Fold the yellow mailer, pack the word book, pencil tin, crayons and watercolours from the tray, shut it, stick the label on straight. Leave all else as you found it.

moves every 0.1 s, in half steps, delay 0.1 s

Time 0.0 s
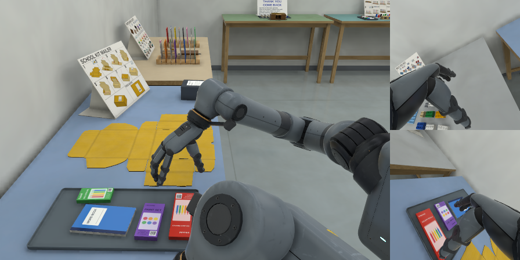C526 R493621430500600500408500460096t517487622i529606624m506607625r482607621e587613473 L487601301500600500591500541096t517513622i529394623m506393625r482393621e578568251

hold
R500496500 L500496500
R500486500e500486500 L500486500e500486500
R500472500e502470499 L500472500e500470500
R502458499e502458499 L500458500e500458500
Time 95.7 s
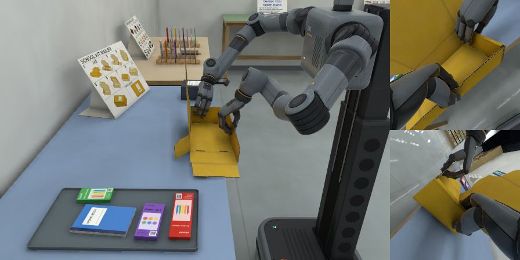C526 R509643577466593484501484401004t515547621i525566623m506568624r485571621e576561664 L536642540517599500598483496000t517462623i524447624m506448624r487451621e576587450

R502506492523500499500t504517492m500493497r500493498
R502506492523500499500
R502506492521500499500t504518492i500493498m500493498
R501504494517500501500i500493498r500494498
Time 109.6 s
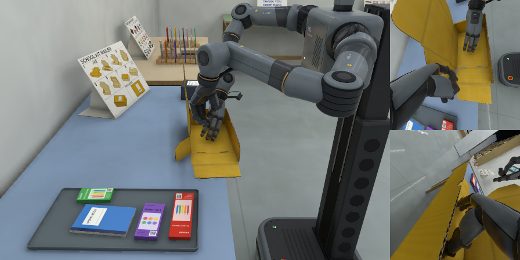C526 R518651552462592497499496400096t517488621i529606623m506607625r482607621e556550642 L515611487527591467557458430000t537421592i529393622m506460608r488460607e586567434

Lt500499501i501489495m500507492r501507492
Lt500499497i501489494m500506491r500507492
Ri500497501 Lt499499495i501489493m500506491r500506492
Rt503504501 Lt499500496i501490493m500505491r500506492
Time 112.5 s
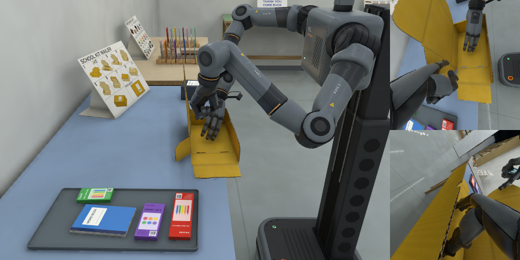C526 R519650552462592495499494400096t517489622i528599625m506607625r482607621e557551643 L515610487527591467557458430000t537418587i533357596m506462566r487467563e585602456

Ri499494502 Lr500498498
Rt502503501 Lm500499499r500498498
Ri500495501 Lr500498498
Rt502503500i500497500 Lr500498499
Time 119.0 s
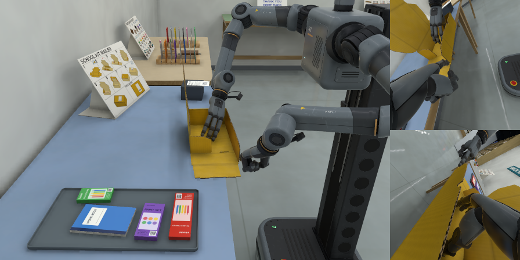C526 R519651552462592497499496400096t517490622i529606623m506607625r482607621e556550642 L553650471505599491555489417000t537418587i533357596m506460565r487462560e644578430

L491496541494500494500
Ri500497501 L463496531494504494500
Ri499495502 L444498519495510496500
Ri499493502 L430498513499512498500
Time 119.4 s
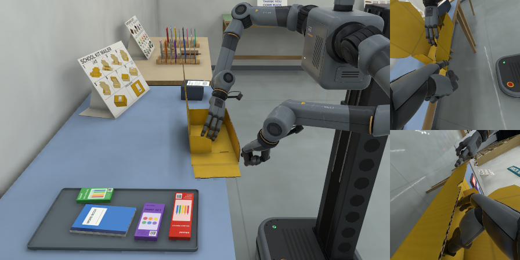C526 R519651552462592497499496400096t517490622i529605623m506607625r482607621e556549642 L552650479509599486554484418000t537418587i533357596m506460565r487462560e639580430

L426498518500514500500
Rt503502500 L428498529500514500500i500499498
L437500542500516500500i500497496
Ri499494502 L451500553501518502500
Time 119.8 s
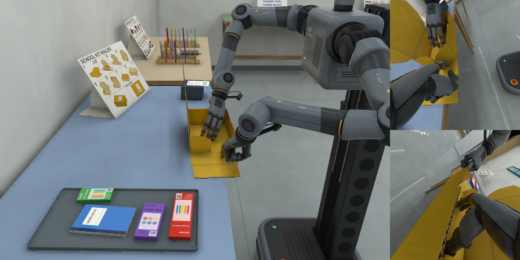C526 R518650552462592496499495400096t517489622i529603624m506607625r482607621e556550642 L537649483508598484545482413000t537418587i533358597m506460565r487462560e621586431

Ri499493502 L463500561501520502500i500497495
Ri499492502 L481500564500520500500i500498497
Ri499492502 L499500562500520500500i500499499
Ri499491502 L513500554501518502500i500502503
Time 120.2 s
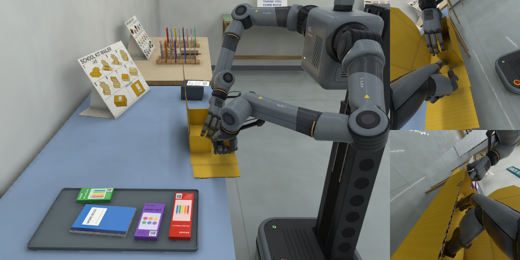C526 R518650552462592496499495400096t517489621i529602625m506607625r482607621e556551643 L529649495506598483532482407000t537418587i534356594m506460565r487462560e608592436

L518500543501514502500i500503505
L517502527502510499500i500503505
L511500514i500503504
Ri499491502 L506502506i500501501
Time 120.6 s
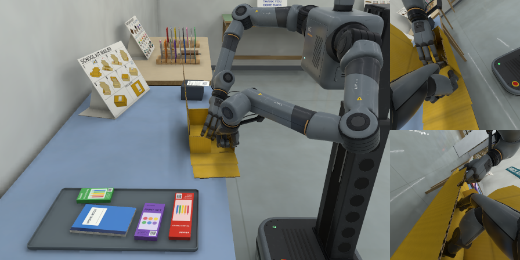C526 R518650552462592495499495400096t517489621i528600625m506607625r482607621e556551643 L533649504504598483521483404000t537418587i533358598m506460565r487462560e606594438

Lt500501499i500497496
Lt500503501
Lt500505502i500497495
Ri499493501 Lt500505503i500497495
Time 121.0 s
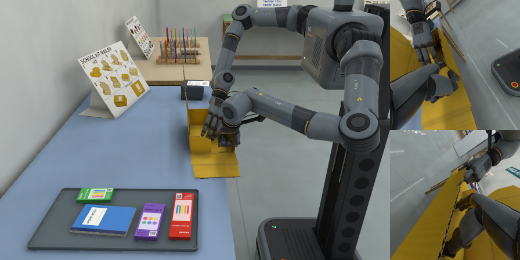C526 R519650552462592495499494400096t517489621i528599625m506607625r482607621e557551643 L533649505504599483521483404000t536419587i533357597m506460565r487462560e606594438

L500500500t500504501
Lt500501498i500499499
hold
Rt502503501 Lt500499498i500503505
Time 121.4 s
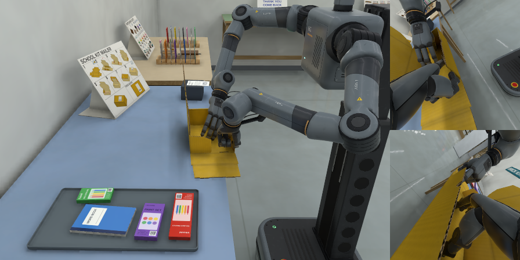C526 R518650552462592495499494400096t517489621i528599625m506607625r482607621e557551643 L534649505504599483521483404000t536424587i534355593m506460565r487462560e606594438

Ri499492502 Lt500498498
L496500498t500497498i500504505
Rt502503501i499492502 L491500489500498500500t500497498i499504505
Ri499492502 L484500475498492501500t500497498i500503502
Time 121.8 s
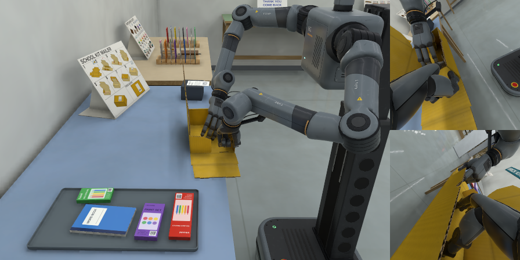C526 R519650552462592495499494400096t517489621i528599626m506607625r482607621e557552643 L533649504504599483521483404000t536422585i533358598m506460565r487462560e606594438

Ri499492501 L480502454500484500500i500499498
Ri499493501 L484502441500480500500i500497496
Ri499494501 L491500460i500496496
L499500487500496500500i500496496
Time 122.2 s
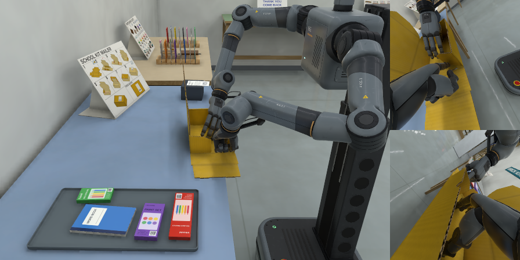C526 R519650552462592495499494400096t517489621i528598625m506607625r482607621e557552643 L530649495506599484532483407000t536419584i533360600m506460565r487462560e609592436

L498500501i500496496
Li500497496
R498502501500500500500 L497500499i500497495
Ri499494501 Li500497495
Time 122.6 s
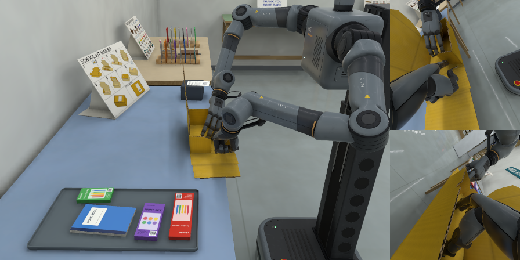C526 R519650552462592495499494400096t517490622i528598626m506607625r482607621e557551643 L530649494506599484533483407000t536419584i533356596m506460565r487462560e610591435

R498502501 Li500500499
Rt500502500i500498500 Li500502503
Ri500499500 Li500503505
Li500502503
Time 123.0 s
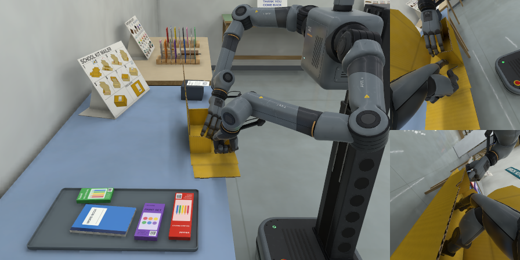C526 R518650552462592495499494400094t518491622i528595626m506607625r482607621e557551644 L530649494506599484533483407000t536419584i533356595m506460565r487462560e610591435

Ri500499500 Li500501501
Ri500499500
hold
Rt499501500 Li500499499
hold
Li500499498
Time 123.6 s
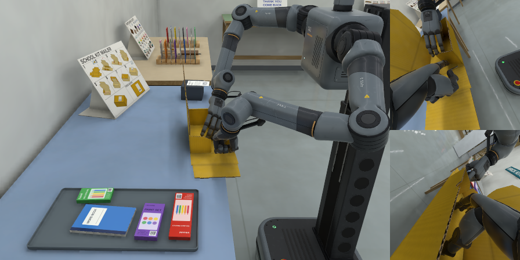C526 R518650552462592495499494400094t518491622i528596626m506607625r482607621e557551643 L530649494506599484533483407000t536419584i533357597m506460565r487462560e610591435

hold
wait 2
Li500501502
Li500503504
R501506502 L509502480500492500500i500503504
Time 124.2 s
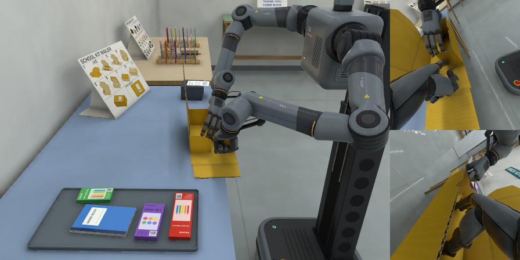C526 R518650552462592495499494400093t517492622i528596626m506607625r482607621e557551644 L530649494506599484533483407000t536419584i533357596m506460565r487462560e610591435

R503512505502500499500 L521502444500480500500i500500501
R504514507 L541504427505472504500i500498498
L558510435515470509500
R503514505502500499500t501500501i500498501 L569514449523470514500i500497496
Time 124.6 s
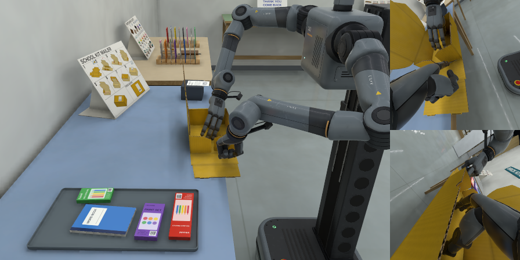C526 R518650552462592495499494400093t517492622i528596625m506607625r482607621e557551644 L535649485506599486544485412000t536419584i533358598m506460565r487462560e620586431

L573514454522472517500i500496495e634474510
R503514505i500497501 L572520461522472517500
Rt503499500i500498500 L570528468523472518500i500497496
L567538479523472521500
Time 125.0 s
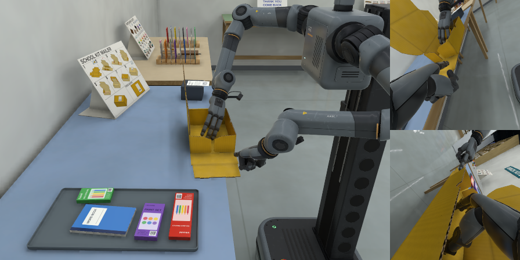C526 R519650552462592495498494400092t516493623i528596626m506607625r482607621e557551643 L550653475496600504563506422000t536419584i533356596m506460565r487462560e648580433

Ri500499500 L568550492524474523500
Ri500499500 L554544499518480517500
Rt504499500i500499500 L523522499507490507500
hold
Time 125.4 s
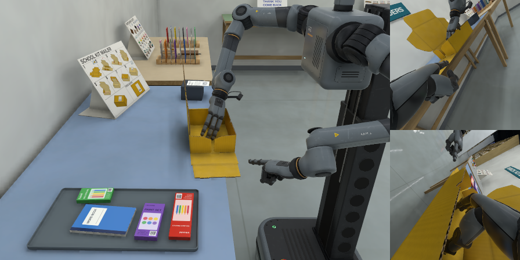C526 R519650552462592495498494400092t516493622i528597626m506607625r482607621e557551643 L563661473478596518573528438000t536419584i534355594m506460565r487462560e669582445

L497502502500500500500
Rt504498500
hold
Rt505498500i500498501
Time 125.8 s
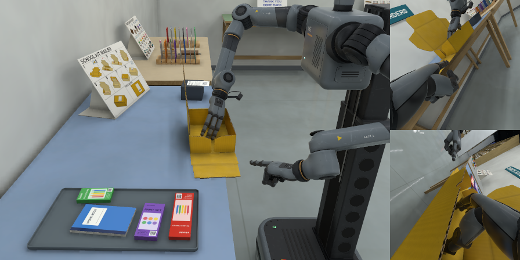C526 R518650552462592495498494400092t517493623i528597625m506607625r482607621e557551643 L564662473477596519574530439000t536419584i534355594m506460565r487462560e669582446

hold
hold
hold
hold
Ri500499500
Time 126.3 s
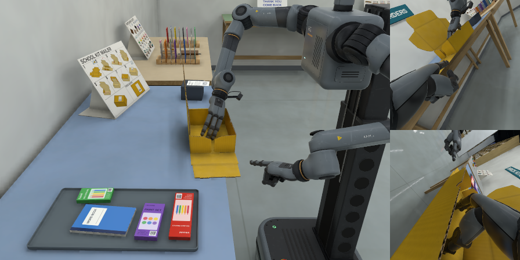C526 R518650552462592495499494400092t517493623i528596626m506607625r482607621e557551643 L564662473477596519573529439000t536419584i534355594m506460565r487462560e669582446

Rt505499500i500500499
hold
Ri500501500
hold
Rt505498500i500499501
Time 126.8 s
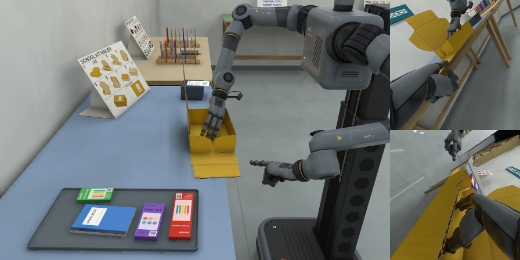C526 R518650552462592495499494400092t517494623i528597626m506607625r482607621e557551643 L564662473477596519573529439000t536419584i534355594m506460565r487462560e669582446

Rt506498499i500499500
hold
Rt506499500
Ri500501500
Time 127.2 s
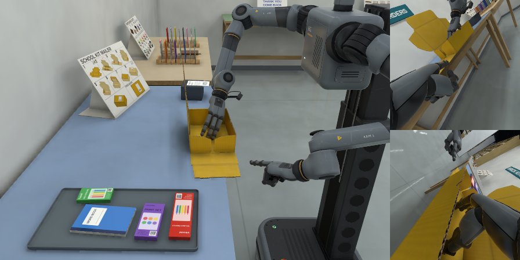C526 R518650552462592495499494400093t518493622i528597626m506607625r482607621e557551643 L564662473477596519573529439000t536419584i534355594m506460565r487462560e669582446

hold
Ri500501500
Ri500500499
hold
hold
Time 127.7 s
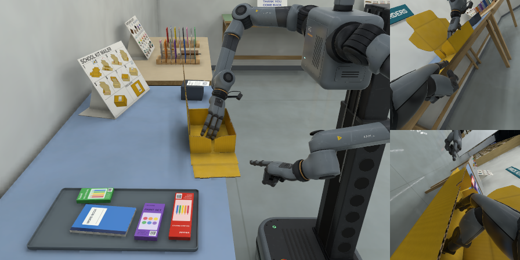C526 R518650552462592496499495400092t518493623i528597626m506607625r482607621e556550643 L564662473477596519573529439000t536419584i534355594m506460565r487462560e669582446

Ri500500501
Ri500499501
Ri500498501
hold
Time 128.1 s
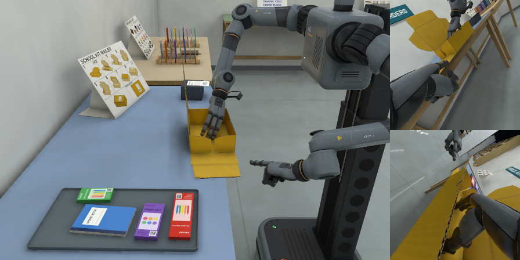C526 R518650552462592496499495400092t518493623i528597626m506607625r482607621e557550643 L564662473477596519573529439000t536419584i534355594m506460565r487462560e669582446

hold
hold
Rt505499500
Ri500499500 L500504504
L501522523503498501500
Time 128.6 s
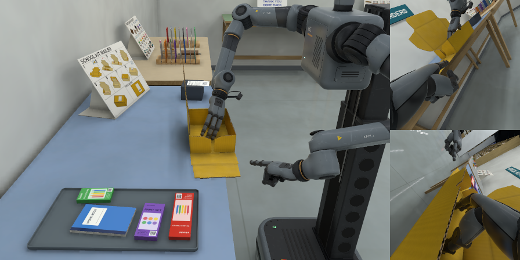C526 R518650552462592495499495400092t518493623i528597626m506607625r482607621e557551643 L564662473477596519573529439000t536419584i534355594m506460565r487462560e669582446

L499538539505496504500
L495536541503496505500
L488528534501496502500
L476514522499496498500
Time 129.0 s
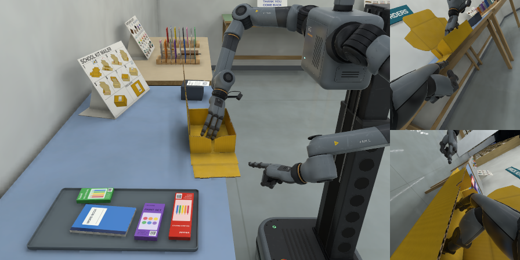C526 R518650552462592495499495400092t518493623i528597626m506607625r482607621e557551643 L564668480475595520574532441000t536419584i534355594m506460565r487462560e669587448

Ri500499500 L465502513497498495500
L460492504496500493500
L460486500494502494500
L466482498495504496500
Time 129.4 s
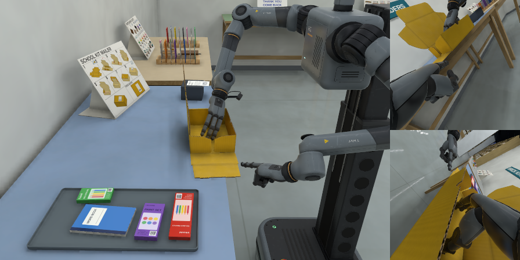C526 R518650552462592495499495400092t518493623i528597625m506607625r482607621e557551643 L557669483477596518576529442000t536419584i534355594m506460565r487462560e664592448

Ri500498501 L472476497498508497500
L475468494499512498500i500497495
L475460494500514500500i500497495
R505516504501500497500 L475456497501514502500i500497495
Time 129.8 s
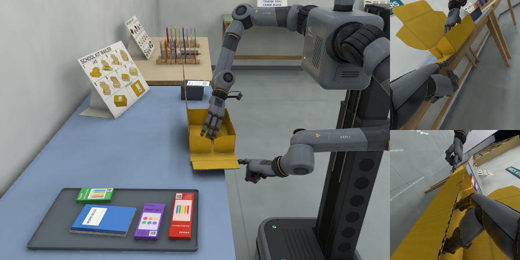C526 R518650552462592496499495400092t518493623i528597626m506607625r482607621e557551643 L552665482481597517573525436000t536419584i533356596m506460565r487462560e659592445

L476454499501512502500
L477456501502512499500i500497495
Ri500499500 L475456502502514499500
Ri500500499 L474456504502514499500i500497495
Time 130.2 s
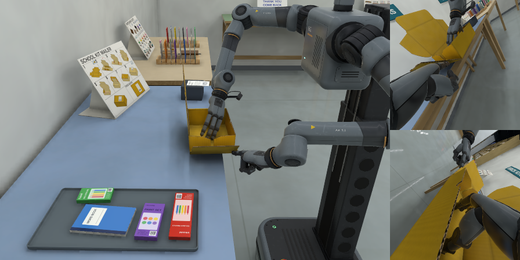C526 R518650552462592495498494400092t518493623i528596626m506607625r482607621e557551643 L547655481482597518566525430000t536419584i533358597m506460565r487462560e653589439

Ri500500499 L475456506501514502500i500496495
Rt504499500i500501500 L478456509501512502500
L482456509502510499500
L482454509502508499500i500497495
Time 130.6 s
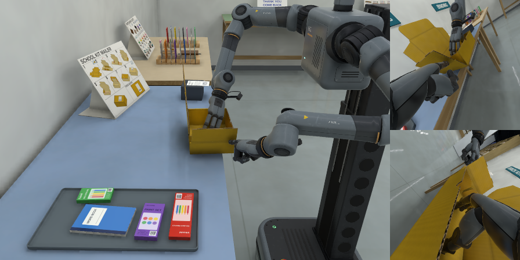C526 R518650552462592496498495400093t518493623i528597625m506607625r482607621e556550643 L542646482484597520559526423000t536419584i533357596m506460565r487462560e647587436

Ri500499500 L484460508500508500500i500497495
Ri500500499 L490478506
hold
Ri500500501
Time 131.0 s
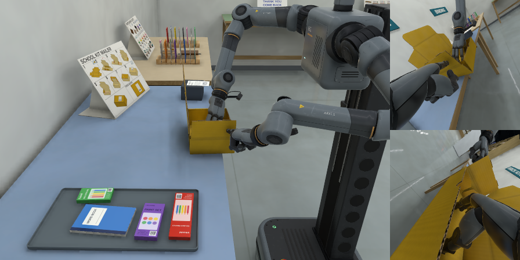C526 R518650552462592496498494400093t518493623i528597625m506607625r482607621e557551643 L539638484485597521555526420000t536419584i533356595m506460565r487462560e643586434

Ri500499501
L498500501
hold
hold
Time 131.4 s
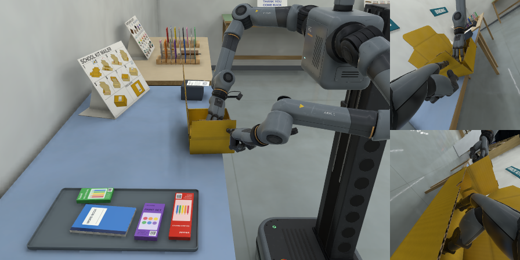C526 R518650552462592496498495400093t518493623i528597626m506607625r482607621e556551643 L539638484485597521555526420000t536419584i534356595m506460565r487462560e643586434

Ri500499500
Ri500500499
Ri500500499
Ri500500501 L496498505503502501500t495531530i495543527m500496532r501499531
Ri500499501 L491490515506504501500t482566540i491582526m500465559r498464560
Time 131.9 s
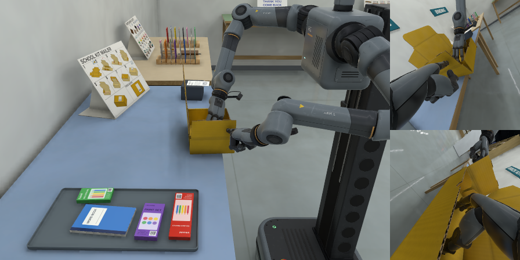C526 R518650552462592496498495400093t518493623i528598625m506607625r482607621e556550643 L539638484485597522554526420000t536420585i533357596m506460566r487463561e643586434

Ri500498501 L486486523507506503500t487557532i492581516m500463551
Ri500498500 L484486527508508505500t487540512i495551495
L483486525508508505500t492517501i498521493m500484505r499486504
L484484524508506505500t494508500i501490503m500490502r499490502
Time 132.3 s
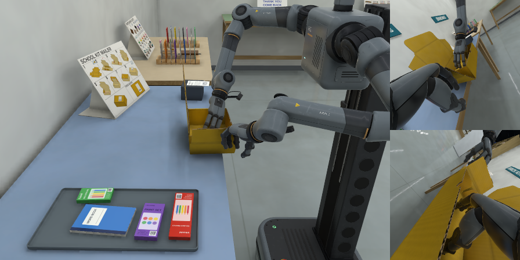C526 R518650552462592496499495400094t518492623i528598626m506607625r482607621e557551643 L537635489484595527550532419030t521482624i524445619m506426623r485428619e640588434

Ri500499500 L486484526508506505500i502477507m500491502
L484484527509508504500i502476506m500494501
L483484525509508504500i501485502
L484484527508508505500
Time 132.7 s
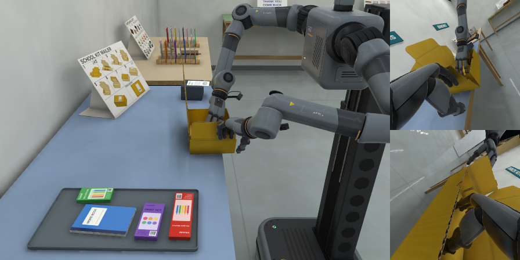C526 R518650552462592496498495400094t518492623i528598625m506607625r482607621e556551643 L533631495483592534544538419050t517487623i526424625m506416625r484419621e636591435

L486484526508508505500
L486484526509506504500m500501500
Ri500498501 L484486527508506505500
L484486527508508505500i500499500m500501499
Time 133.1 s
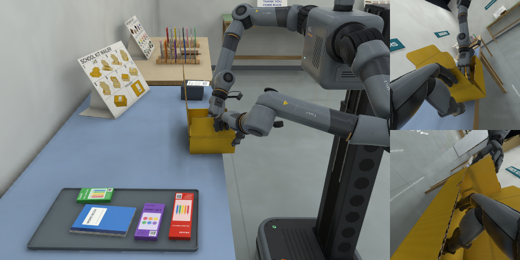C526 R518650552462592496499495400094t518492623i528598625m506607625r482607621e556551643 L531627500482589541539545419053t517487623i527420625m506416625r484419621e632594436

L482488528507510503500m500502499
Ri500498500 L480492529504512502500i500498500
Ri500499500 L479498527503514501500
L476502529500518500500
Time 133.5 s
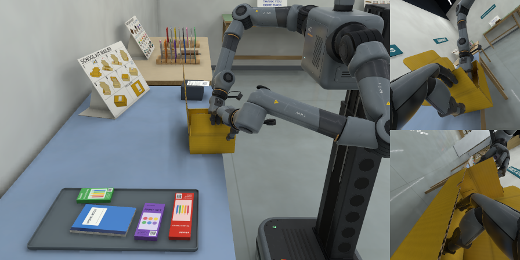C526 R518650552462592495499494400094t518492623i528598626m506607625r482607621e557551643 L527625507483587546530549418052t517487623i527420625m506418624r484419621e625597438

L475504532497520499500i500497500
L475506532494520499500
L474510531488518500500i500495500
Ri500500499 L475514528483516504500
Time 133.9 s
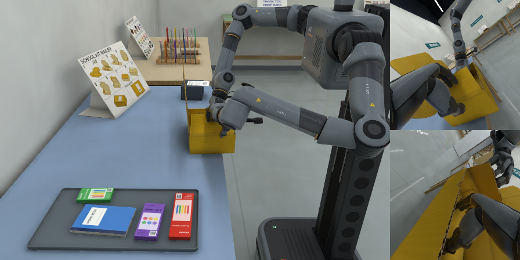C526 R518650552462592495499494400094t518492623i528598626m506607625r482607621e557551643 L523626513490589545518546413051t517487623i526421624m506418624r484419621e613599440

L478516526480510510500i500495500
L478522521477502519500
Ri500499501 L480526517471498525500
Ri500498502 L482528516466498524500
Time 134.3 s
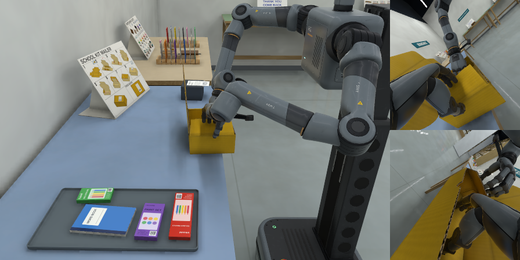C526 R518650552462592496498495400094t518492623i528598625m506607625r482607621e556550643 L518630517483593531509533406054t517487623i527416624m506418624r484419621e605598441

Ri500497502 L482528516460498519500i500501500
Ri500496501 L483530513454498513500
Ri500498500 L485530507452498509500i500503500
R503514505i500500499 L488530500455500507500
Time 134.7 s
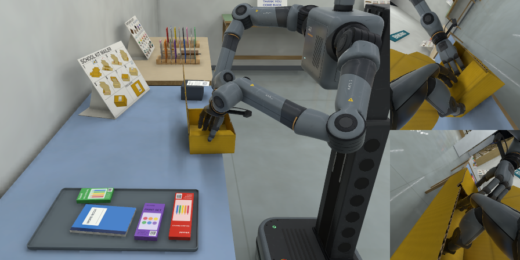C526 R518650552462592496499495400093t518492623i528597626m506607625r482607621e556550643 L514636519471596501507503400054t517487623i527416624m506418624r484419621e599596442

Ri500501499 L492530491461500506500i500504501
Ri500499500 L493534481472500504500
Ri500497501 L494528480482500502500
L495516489491500501500i500503500
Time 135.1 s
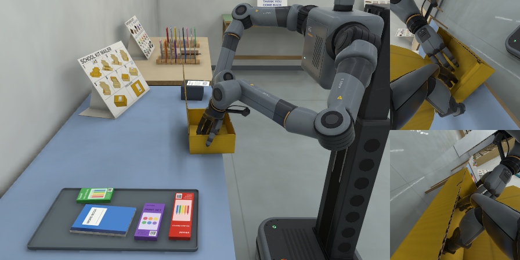C526 R518650552462592496498495400094t518493623i528599625m506607625r482607621e556550643 L513642516468592477508478403053t517487623i527418625m506418624r484419621e593595444

Ri500496501
Ri500497501 Li500503500
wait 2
Ri500499500
Ri500500499
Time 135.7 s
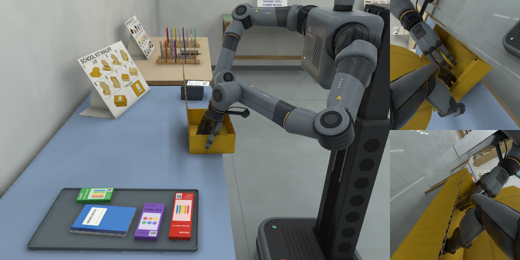C526 R519650552462592496499495400093t518493623i528598626m506607625r482607621e556550643 L512643515468591475508476403052t517487623i527419625m506418624r484419621e592595444

hold
Li500502499
hold
Ri500498501 L497504499500500500500t500495500i500501499m500505500r500505500
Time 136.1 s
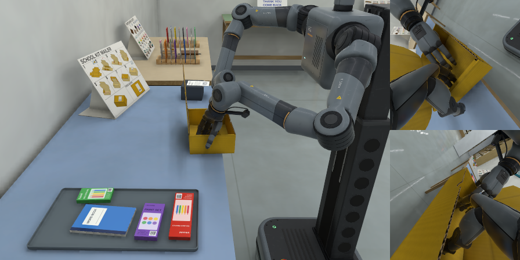C526 R518650552462592496498495400094t518493623i528599625m506607625r482607621e556550643 L512643515468591475508476403052t517487623i527419625m506418624r484419621e592595444

Ri500497501 L498510501503500501500i500501500
Ri500496502 L499512503504500500500t500495500m500505500r500505500
Ri500496501 L499512503t500496500m500504500r500505500
Ri500496501 L499510503503500501500t500497500m500499500r500505500
